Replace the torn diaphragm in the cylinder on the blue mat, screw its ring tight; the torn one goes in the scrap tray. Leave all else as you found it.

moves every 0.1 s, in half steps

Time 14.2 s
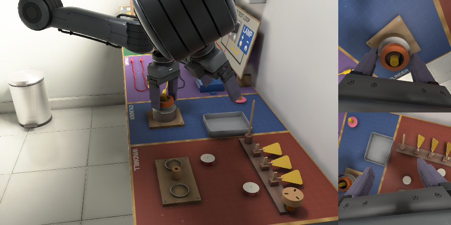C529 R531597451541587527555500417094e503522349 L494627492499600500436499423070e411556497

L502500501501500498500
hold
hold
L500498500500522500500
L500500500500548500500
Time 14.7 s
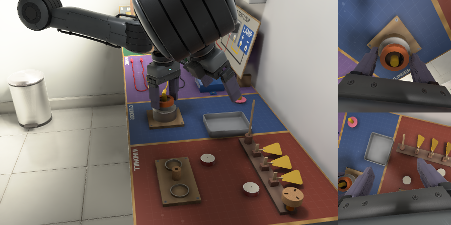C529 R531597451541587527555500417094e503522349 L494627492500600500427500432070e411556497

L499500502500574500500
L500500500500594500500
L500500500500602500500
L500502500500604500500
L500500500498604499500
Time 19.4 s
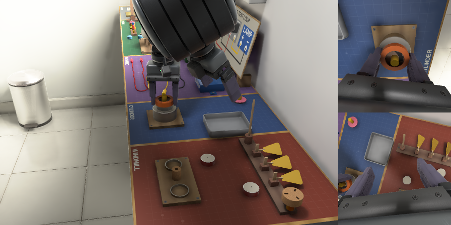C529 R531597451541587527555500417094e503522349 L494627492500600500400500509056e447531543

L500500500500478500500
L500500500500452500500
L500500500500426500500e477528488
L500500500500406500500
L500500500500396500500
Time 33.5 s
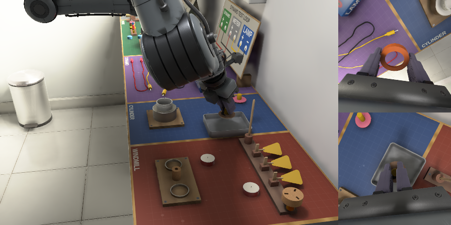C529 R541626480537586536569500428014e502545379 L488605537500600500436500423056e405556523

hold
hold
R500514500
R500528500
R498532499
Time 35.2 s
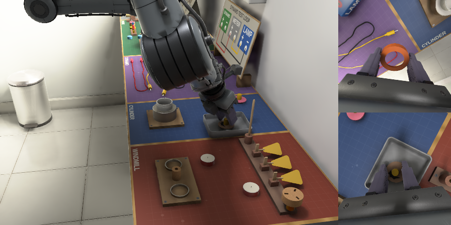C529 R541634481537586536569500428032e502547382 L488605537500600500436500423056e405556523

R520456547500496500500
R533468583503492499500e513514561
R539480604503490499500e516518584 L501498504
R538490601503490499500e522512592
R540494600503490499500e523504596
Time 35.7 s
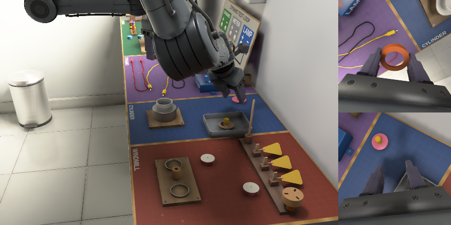C529 R550626502535585540574500433048e506549398 L488605537500600500436500423056e405556524

R539494597503490499500e522496598
R530496582501492498500e517494582
R521498556501494498500
R510500527
R504498508
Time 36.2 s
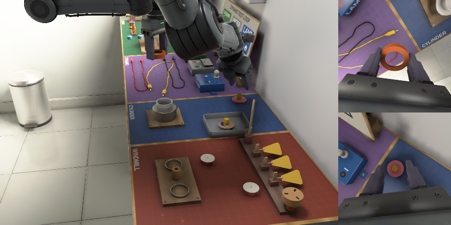C529 R557625521534584543579500438048e511548418 L488605537500600500436500423056e405556524

hold
hold
R503514505500500500484
R505530510
R503538511
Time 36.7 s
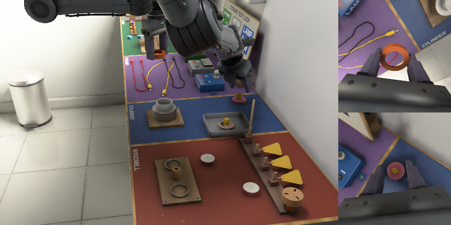C529 R558630522534584543578500438046e511548420 L488605537500600500436500423056e405556524

R502538507
R501534503
R500526500
R498514499
hold
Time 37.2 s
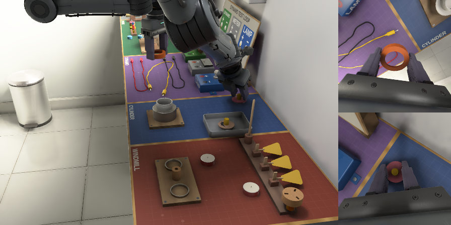C529 R558637523534584543579500438032e510547426 L488605537500600500436500423056e405556524

hold
R502500501500500500477
hold
R500498500
hold
hold
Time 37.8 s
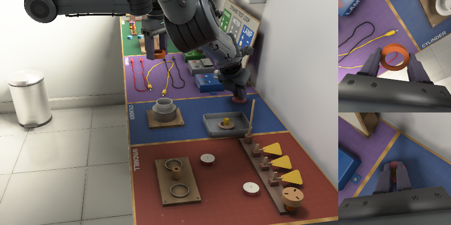C529 R558636523534584543579500438014e510547426 L488605537500600500436500423056e405556524

hold
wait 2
R500484500
R500462500
R500442500e502502469
R495430496
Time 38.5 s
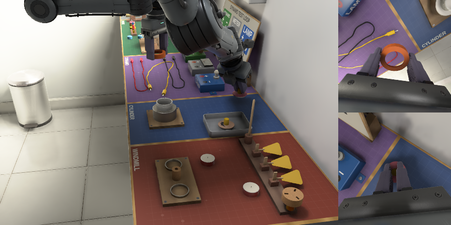C529 R558631523534584543579500438014e511547421 L488605537500600500436500423056e405556523

R470426488500496500500
R449432477500490500500
R425460466499486502500
R410486461499484502500e478510434
R402498459500482500500e475506435
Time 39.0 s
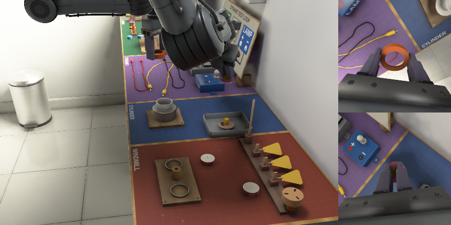C529 R542614516529584546584500446014e508549405 L488605537500600500436500423056e405556524

R403502457500482500500e481500437
R407502456500482500500e484496440
R406502458500482500500e487494443
R405502457500482500500e490490448
R405502457500482500500e489490452
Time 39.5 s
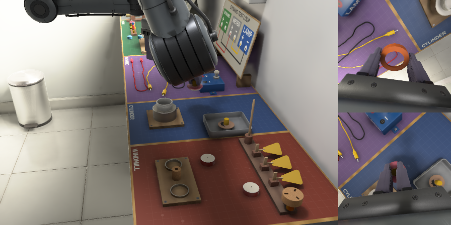C529 R516614504521584550592500461014e504548388 L488605537500600500436500423056e405556523

R406502458500484500500e489490456
R410504459500486500500e489490463
R430512468500490500500
R456518481500494500500
R480512491
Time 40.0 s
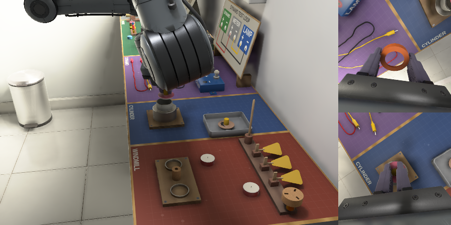C529 R495617494516584552596500472014e501546380 L488605537500600500436500423056e405556523

hold
hold
hold
hold
hold
R499508502
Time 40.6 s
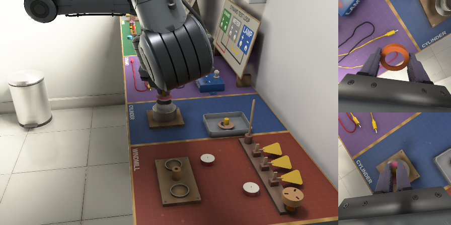C529 R494617494515584552596500472014e501546380 L488605537500600500436500423056e405556523

R499514502
R499516502
R500514500
R500512500
R500512500
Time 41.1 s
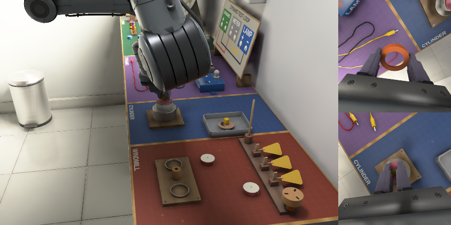C529 R494621494515584552596500472014e500547381 L488605537500600500436500423056e405556523

R500508500
hold
hold
R500504500500500500528
hold
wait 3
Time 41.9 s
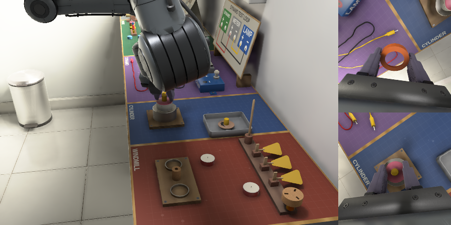C529 R494622494515584552596500472042e500547381 L488605537500600500436500423056e405556523

hold
hold
hold
R501476498
R505454491
R528446467497508501500
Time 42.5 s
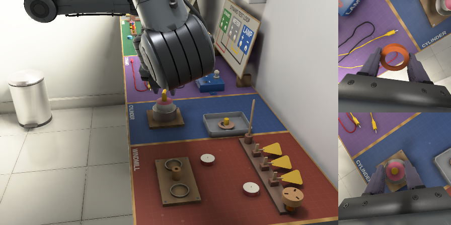C529 R495616493516584552596500471042e502546379 L488605537500600500436500423056e405556523

R549446443497518503500e514468446 L501500496
R559454431494528504500e509464442 L504502476
R560466429494534504500e507464448 L505506453
R558474433495536503500e505466453 L510508427
R558478435495536503500 L514510408
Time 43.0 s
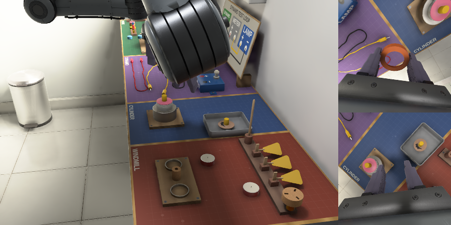C529 R511605474526587542583501445042e504536365 L490606524500600500436500423056e406556522

R558478435497538501500 L515512399
R558478435497538501500 L513512397
R557476431498536499500 L513516397
R561474430499534497500e503456459 L513522403
R552480439499528497500 L511538423
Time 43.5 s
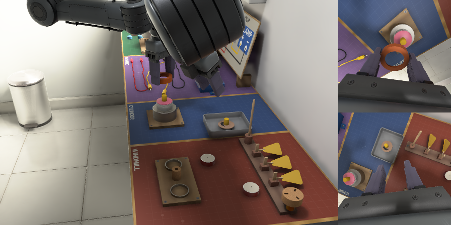C529 R527598455539587529560500420042e506525353 L494612497500600500436500423056e411556514

R535486457501518498500 L506552449
R520492479500508500500 L502552475
R506496494 L503540492
L499522502
hold
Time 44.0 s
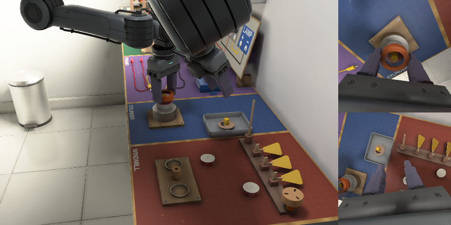C529 R531597451541587527555500417042e507520350 L494622492500600500436500423056e411556501

hold
hold
L499510502
L499518502
L500518500
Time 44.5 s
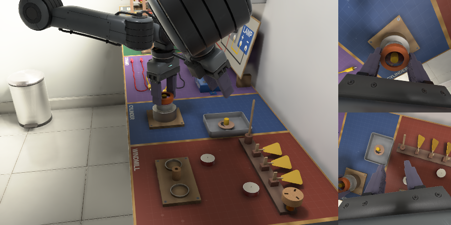C529 R531597451541587527555500417042e507520350 L494624492500600500436500423056e411556499

L500516500
L500510500
L500504500
hold
hold
L499502502500522500500
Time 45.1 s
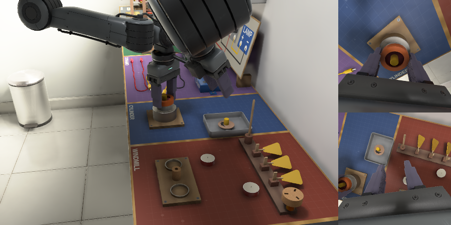C529 R531597451541587527555500417042e507520350 L494626492500600500436500423056e411556497

L499502502500548500500
L500502500500574500500
L500502500500594500500
L500502500500604500500
L500502500500606500500
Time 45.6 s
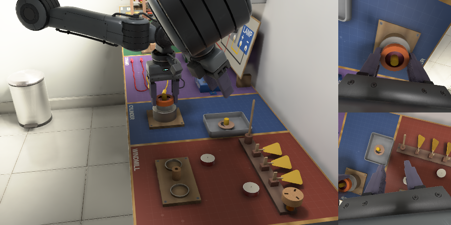C529 R531597451541587527555500417042e507520350 L494626492500600500401500485056e408557502

L499502502500606500500
L499502502500606500500
L499502502500604500500
L499502502500604500500
L499502502500606500500
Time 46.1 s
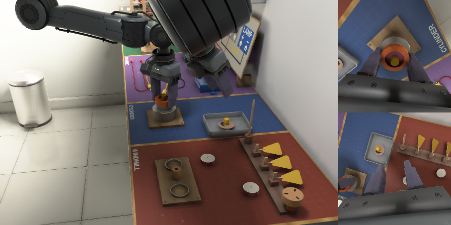C529 R531597451541587527555500417042e507520350 L494626492500600500434500575056e405557506

L499502502500606500500
L499502502500604500500
L499502502500604500500
L499502502500606500500
L499502502500606500500
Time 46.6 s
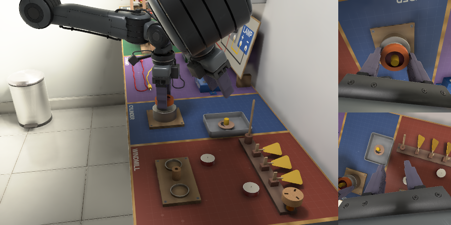C529 R531597451541587527555500417042e507520350 L494626492500600500528500596056e407557510

L499502502500606500500e523496520
L499502502500604500500
L499502502500604500500
L499502502500606500500
L499502502500606500500
